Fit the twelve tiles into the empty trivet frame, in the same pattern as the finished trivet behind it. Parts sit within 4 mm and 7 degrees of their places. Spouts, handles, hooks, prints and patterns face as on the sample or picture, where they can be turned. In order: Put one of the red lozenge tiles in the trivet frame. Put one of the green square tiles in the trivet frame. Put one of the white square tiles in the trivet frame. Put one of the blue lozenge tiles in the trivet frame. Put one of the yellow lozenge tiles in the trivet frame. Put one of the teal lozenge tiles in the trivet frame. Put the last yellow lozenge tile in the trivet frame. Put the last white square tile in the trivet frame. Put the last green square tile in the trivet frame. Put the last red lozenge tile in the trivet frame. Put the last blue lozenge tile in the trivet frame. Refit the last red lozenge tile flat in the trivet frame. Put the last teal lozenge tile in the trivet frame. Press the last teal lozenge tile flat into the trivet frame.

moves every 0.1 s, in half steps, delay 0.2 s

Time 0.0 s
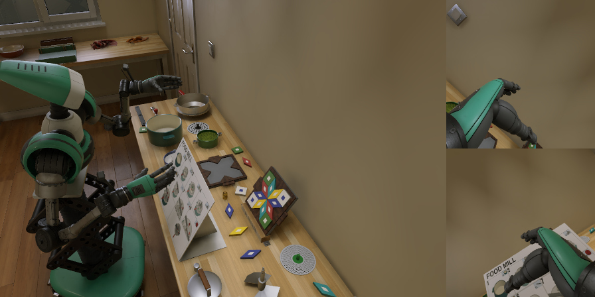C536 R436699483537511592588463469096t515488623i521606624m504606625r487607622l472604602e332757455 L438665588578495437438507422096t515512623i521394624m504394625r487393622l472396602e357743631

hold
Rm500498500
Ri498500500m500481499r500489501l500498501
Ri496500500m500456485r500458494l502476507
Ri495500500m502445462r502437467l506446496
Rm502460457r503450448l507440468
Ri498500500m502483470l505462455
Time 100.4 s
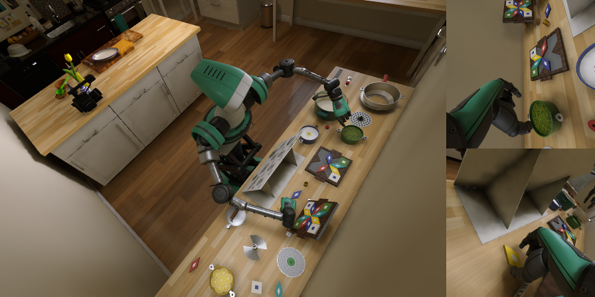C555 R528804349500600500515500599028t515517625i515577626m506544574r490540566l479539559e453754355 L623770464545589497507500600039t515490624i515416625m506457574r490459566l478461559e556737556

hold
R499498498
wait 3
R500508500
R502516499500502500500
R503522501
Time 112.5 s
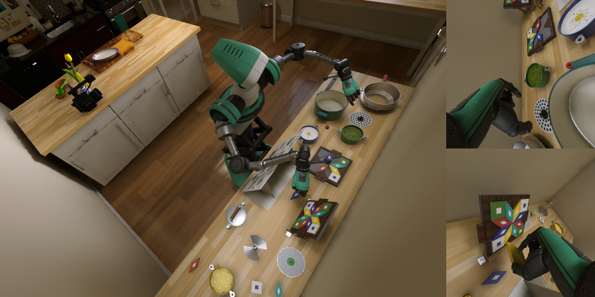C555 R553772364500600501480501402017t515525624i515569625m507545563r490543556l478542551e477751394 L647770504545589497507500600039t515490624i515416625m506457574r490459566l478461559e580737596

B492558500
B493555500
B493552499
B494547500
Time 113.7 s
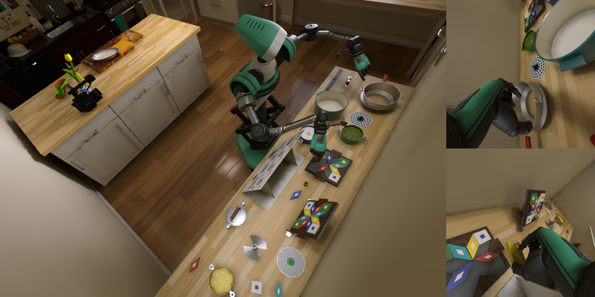C555 R581772412500600500480500402017t515525624i515569625m507545563r490543556l478542551e505751442 L676771552545589497507500600039t515490624i515416625m506457574r490459566l478461559e609737644

hold
hold
hold
R501482502e498480494
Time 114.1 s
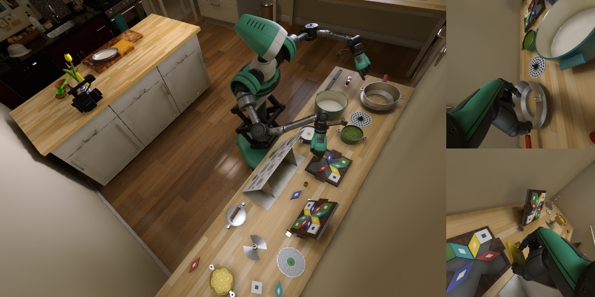C555 R581772412500600501480501402017t515525624i515569625m507545563r490543556l478542551e506751443 L676770553545589497507500600039t515490624i515416625m506457574r490459566l478461559e609737644

R500464500e497458488
R500442500e496432483
R501428502500504500500e500414486
R510412508500514500500e513384494
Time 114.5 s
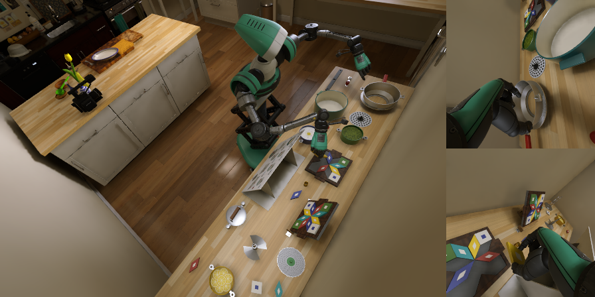C555 R582769412500600500480500402017t515525624i515569625m507545563r490543556l478542551e506747442 L677771553545589497507500600039t515490624i515416625m506457574r490459566l478461559e609737645

R522410519500524500500e533368509
R546444539500532500500e561390529
R565494553500534500500e580432543
R558554547501532502500e573472540
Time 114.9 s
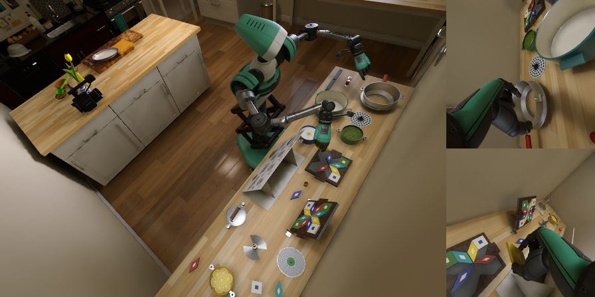C555 R584753414500600500472500404017t515525624i515569625m507545563r490543556l478542551e508725441 L676770553545589497507500600039t515490624i515416625m506457574r490459566l478461559e609737645

R537592530500532500500e556498530
R516610513500532500500e539510522
R507612507500530500500e531528518
R502614503500518500500e523546509
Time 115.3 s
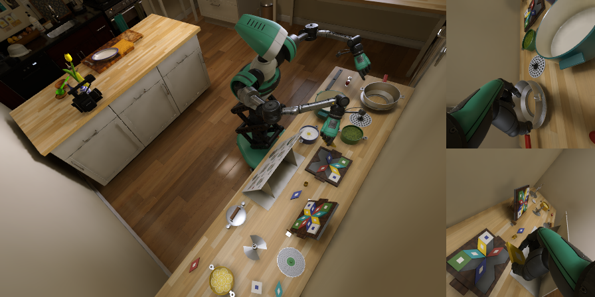C555 R595761423499600500450500413017t515525624i515569625m507545563r490543556l478542551e522717448 L677771553545589497507500600039t515490624i515416625m506457574r490459566l478461559e609737644

R503616505502508499500e514554503
R501604502
R500590500
R500570500
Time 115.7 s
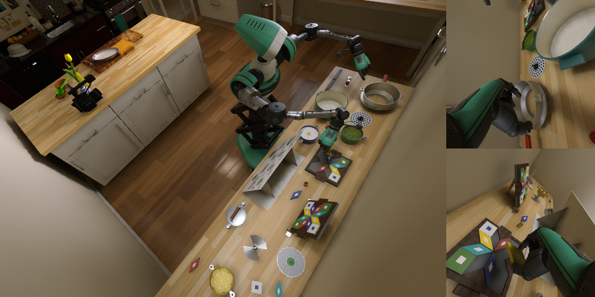C555 R596784424499600500438500422017t515525624i515569625m507545563r490543556l478542551e528724451 L676771553545589497507500600039t515490624i515416625m506457574r490459566l478461559e609737644

R498552501
R498528501
hold
hold
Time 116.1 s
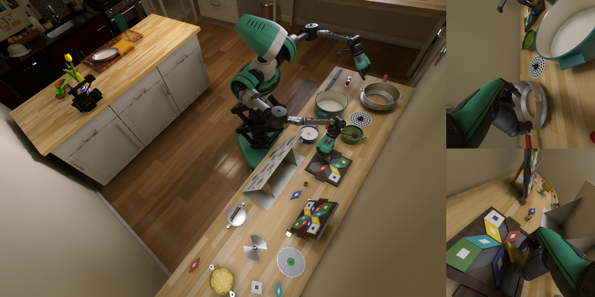C555 R596800424499600501438500422017t515525624i515569625m507545563r490543556l478542551e529732451 L676771553545589497507500600039t515490624i515416625m506457574r490459566l478461559e609737644

R500498500
R500500500
R498504501
R498510501497498499500
R497512499
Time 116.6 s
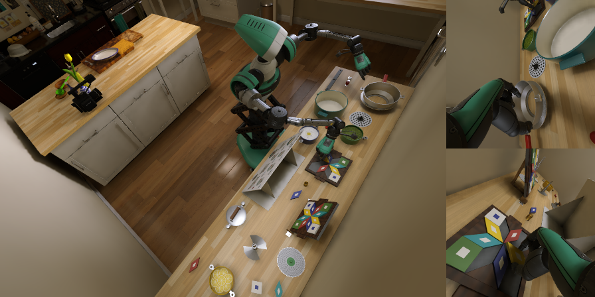C555 R596801424499600501438500422017t515525624i515569625m507545563r490543556l478542551e529733451 L676771553545589497507500600039t515490624i515416625m506457574r490459566l478461559e609737644

R497512499
R498510501
R500508500
R502504499
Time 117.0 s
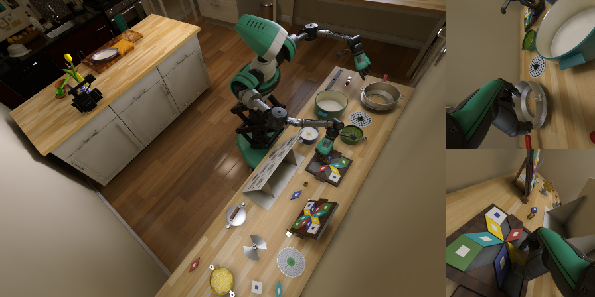C555 R595804424500600500439500421017t515525624i515569625m507545563r490543556l478542551e529734451 L676771553545589497507500600039t515490624i515416625m506457574r490459566l478461559e609737644

R503502498
R503506498
R502510499t500511498i501489498
R500508500t500504499i500496499
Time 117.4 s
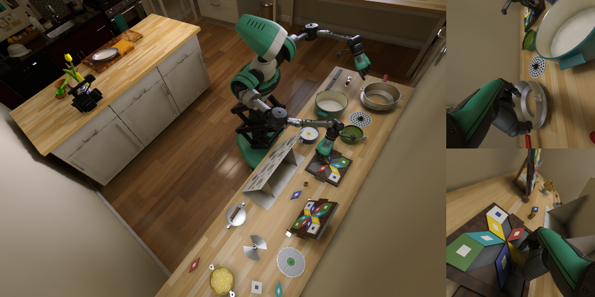C555 R596805424500600500439499421017t515525624i515569625m507545563r490543556l478542551e529735452 L676771553545589497507500600039t515490624i515416625m506457574r490459566l478461559e609737644

Rt500499500i500501500
R500500500t501499500
Rt501498500i501502500
Rt500498500i500502500
Rt500496500i500503500
